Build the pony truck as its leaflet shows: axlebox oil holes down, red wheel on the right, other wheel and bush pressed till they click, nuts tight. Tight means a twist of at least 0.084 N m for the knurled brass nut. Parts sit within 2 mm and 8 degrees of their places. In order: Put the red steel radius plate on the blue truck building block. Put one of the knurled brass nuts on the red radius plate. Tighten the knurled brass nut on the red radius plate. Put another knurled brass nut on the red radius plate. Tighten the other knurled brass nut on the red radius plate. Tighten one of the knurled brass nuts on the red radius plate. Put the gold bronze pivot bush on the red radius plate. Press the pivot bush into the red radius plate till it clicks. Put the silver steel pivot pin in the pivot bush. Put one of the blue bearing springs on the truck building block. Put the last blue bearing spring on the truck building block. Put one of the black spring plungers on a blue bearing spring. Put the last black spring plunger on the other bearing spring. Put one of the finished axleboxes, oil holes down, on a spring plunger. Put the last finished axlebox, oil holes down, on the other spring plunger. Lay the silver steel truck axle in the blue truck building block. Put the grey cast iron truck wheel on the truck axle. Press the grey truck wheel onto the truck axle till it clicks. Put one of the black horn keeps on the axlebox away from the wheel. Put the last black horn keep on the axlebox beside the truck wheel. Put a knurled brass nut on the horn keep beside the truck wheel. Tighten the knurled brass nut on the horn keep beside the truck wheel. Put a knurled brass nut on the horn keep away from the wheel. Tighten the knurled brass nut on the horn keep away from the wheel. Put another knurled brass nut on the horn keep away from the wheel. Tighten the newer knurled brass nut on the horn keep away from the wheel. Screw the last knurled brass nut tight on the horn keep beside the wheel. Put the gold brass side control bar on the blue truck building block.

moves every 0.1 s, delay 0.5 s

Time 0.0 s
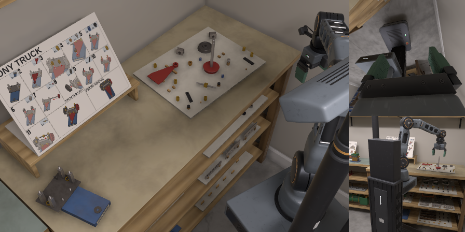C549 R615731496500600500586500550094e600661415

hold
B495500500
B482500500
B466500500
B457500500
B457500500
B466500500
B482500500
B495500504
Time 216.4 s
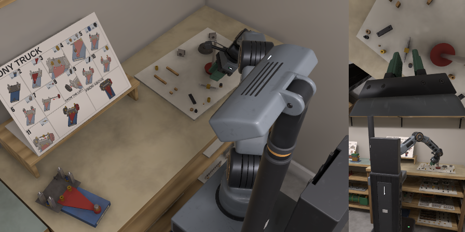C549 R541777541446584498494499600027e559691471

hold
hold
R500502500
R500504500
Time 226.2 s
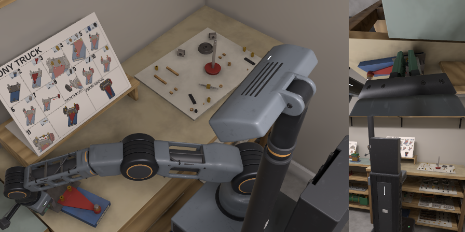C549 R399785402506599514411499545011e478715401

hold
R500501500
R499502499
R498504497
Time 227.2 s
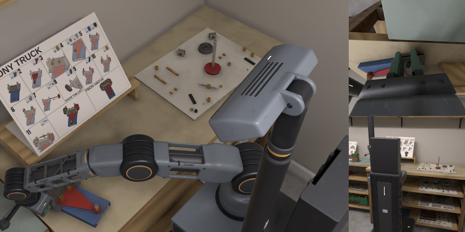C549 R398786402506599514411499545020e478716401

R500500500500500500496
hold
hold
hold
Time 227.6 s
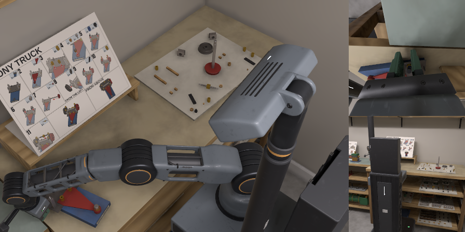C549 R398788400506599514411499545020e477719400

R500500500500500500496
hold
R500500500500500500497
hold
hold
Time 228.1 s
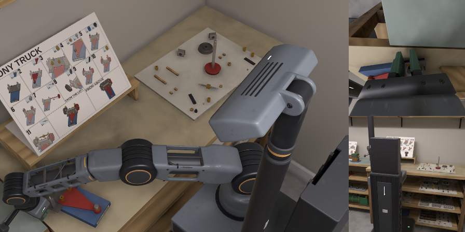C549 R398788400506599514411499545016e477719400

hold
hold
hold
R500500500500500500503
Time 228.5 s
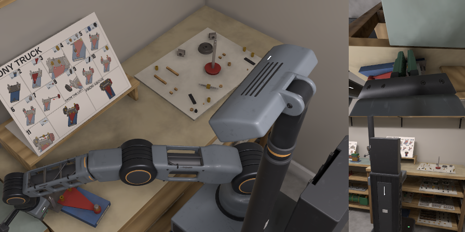C549 R398788400506599514411499545008e477719400

R500500500500500500503
R500500500500500500503
hold
R500500501500500500497
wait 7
R501500501
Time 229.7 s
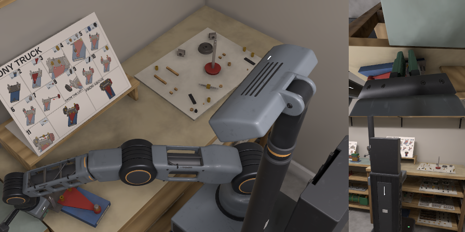C549 R398788400506599514411499545011e477720400

hold
R501499502500500500504
R501498502500500500504
R501496503500500500504
R501496502500500500504
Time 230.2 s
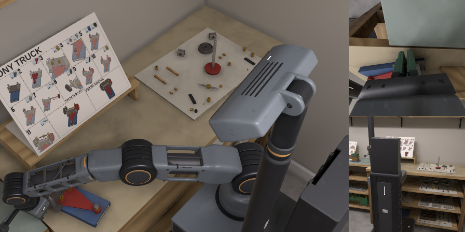C549 R398788400506599514411499545006e477720400

R501496502500500500497
R501496501
R501496502
R501497502
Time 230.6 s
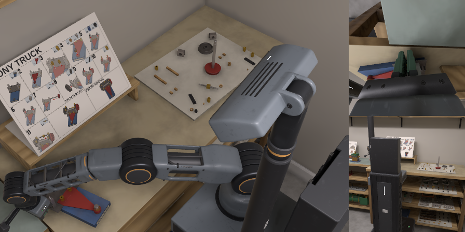C549 R398788401506599514411499545006e477719401

R501497502
R501496501
R501497501
R501499502
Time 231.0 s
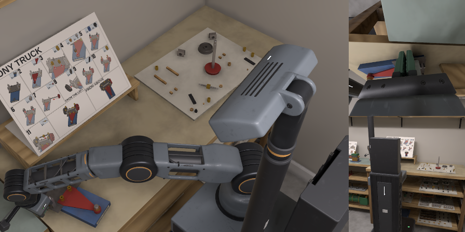C549 R398786402506599514411499545004e478717401

hold
hold
hold
hold
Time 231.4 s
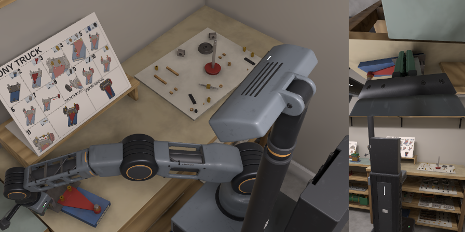C549 R399785402506599514411499545004e478715401

R499499497
R498498495
R497498493
R497498494
R498499496
hold
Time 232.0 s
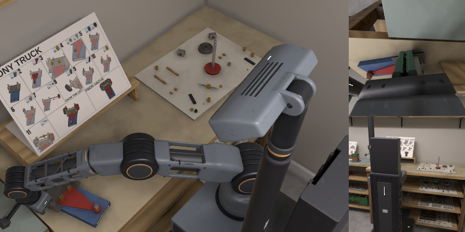C549 R399785403506599514411499545004e478715402

hold
hold
hold
R500495500
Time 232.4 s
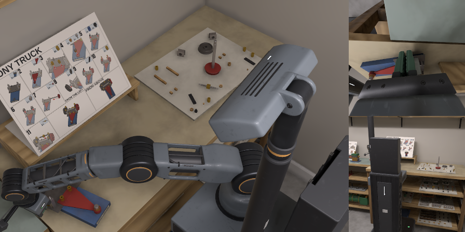C549 R398784400506599514411499545004e478717400

R500489500
R500480500
R502473501500500500523
R506469504500502500500
R513471509499504501500
R521477517499507501500
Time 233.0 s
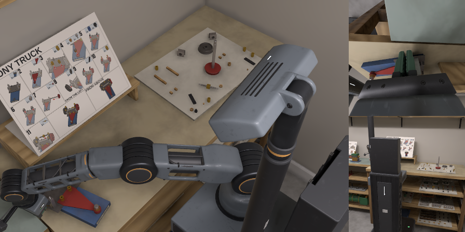C549 R398783400506599514411499545004e478717400

R529483523499511502500
R535490529499514502500
R540493534499516503500
R545496538499519503500
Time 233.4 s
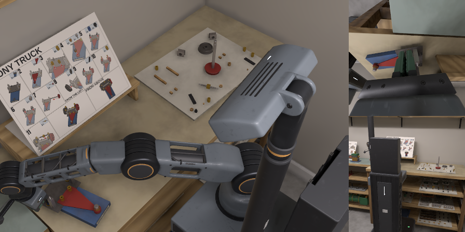C549 R399773400506599514411499546005e479712401

R548498541498520502500
R550500542498521502500
R550502543498521502500
R550503543498521502500
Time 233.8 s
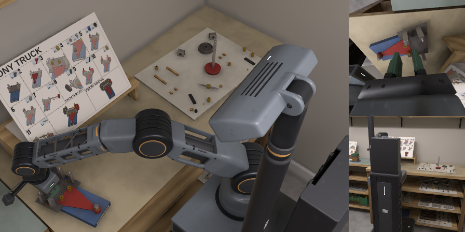C549 R410766409505599512419497558027e489693406

R550504543498521502500
R550504543499521502500
R550505543498521501500
R550506543498520501500
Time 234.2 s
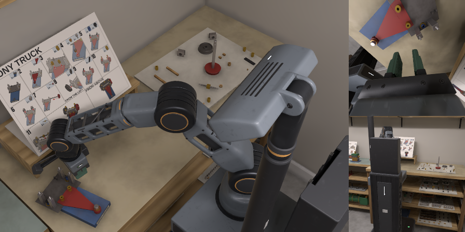C549 R430765426503600508439495579027e504677413

R550507544498519501500
R550508544498516500500
R549509544499512500500
R549509544500507500500
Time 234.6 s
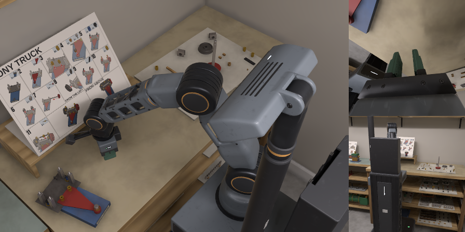C549 R451766444501600505466496594027e518669419

R550509544
R550511544
R549512544
R549513544500500499500
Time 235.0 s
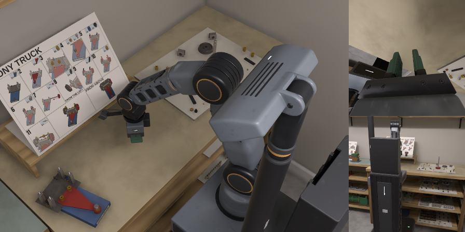C549 R472769462500600501492499600027e528666425

R548513544
R546515542
R543516538
R535517532
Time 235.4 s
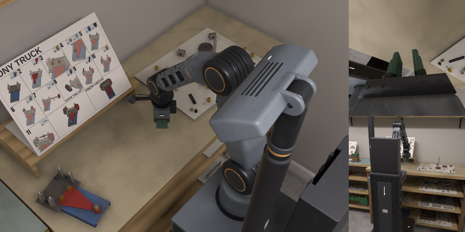C549 R493773480499600500499500600027e534666431

R526516525
R516513516
R508508509
R503504504
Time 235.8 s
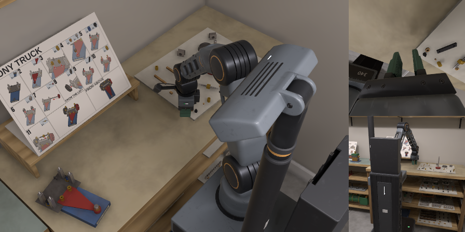C549 R514778497499600500500500600027e538669442

hold
hold
hold
hold
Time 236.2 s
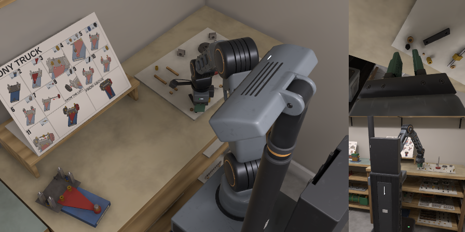C549 R526785508500600500500500600027e541674451

R500502500
R500504500
R500507499
R500509499
R500510499
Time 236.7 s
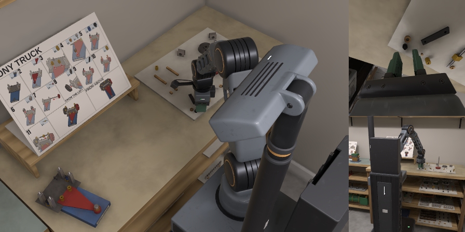C549 R527786509500600500499500600027e541674452

R500509500
R500506500
R500504500
hold
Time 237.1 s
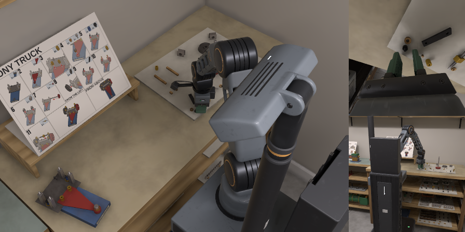C549 R527788508500600500499500600027e541675453

hold
R500500500500500500497
hold
hold
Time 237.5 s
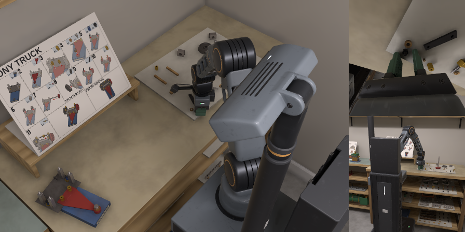C549 R527791508500600500499500600027e540677455

R500500500500500500497
hold
R500500500500500500497
hold
R500500500500500500497
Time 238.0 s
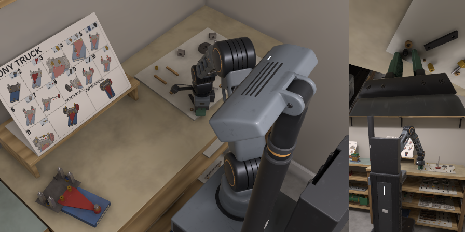C549 R527791508500600500499500600024e540677455

hold
R500500500500500500497
hold
R500500500500500500497
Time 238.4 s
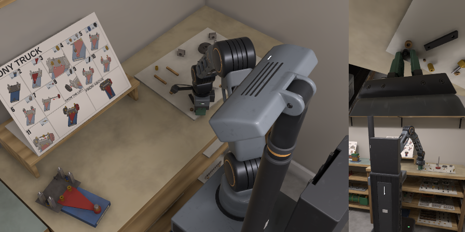C549 R527791508500600500499500600018e540677455

hold
hold
R500500500500500500496
R500500500500500500508
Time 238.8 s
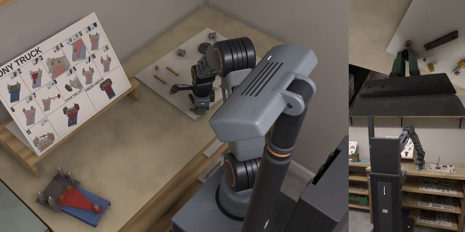C549 R527792508500600500499500600012e540677455

hold
hold
hold
hold
hold
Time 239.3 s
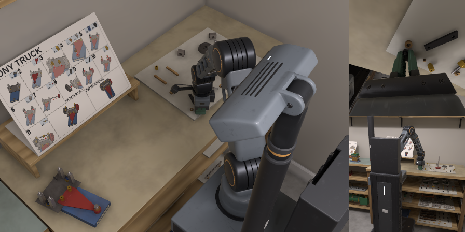C549 R527791508500600500499500600010e540677455

R500497500
R499493500501500499500
R497486499502499497500
R494482497503497495500
R489484495505494489500
R484488493508492484500
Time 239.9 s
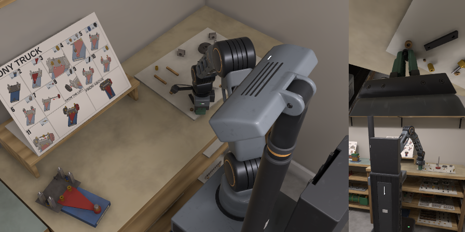C549 R527791508500600500499500600011e540677455

R480494491509490480500
R479497490510489477500
R478499490510489475500
R476499490510489474500
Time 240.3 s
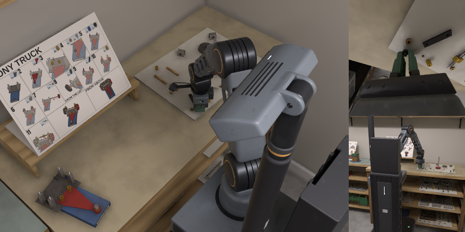C549 R525786508504600503497497600011e540674451

R476501490509490473500
R476502490508490473500
R476502489506491472500
R476502488506492472500
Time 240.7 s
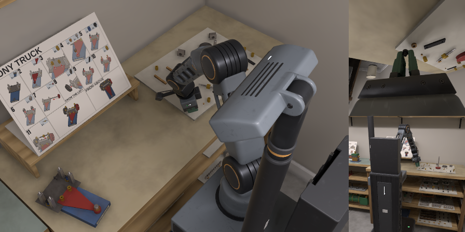C549 R518783504530594517481488598011e531673446

R477504489505494475500
R479505490503496480500
R485505493502498487500
R491505495501499494500
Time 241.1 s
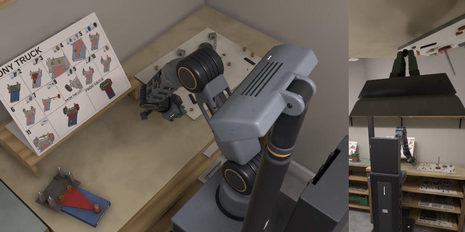C549 R509783500555576533464487592011e515680445

R496506498500499498500
R498506499
R499507499
R500506500
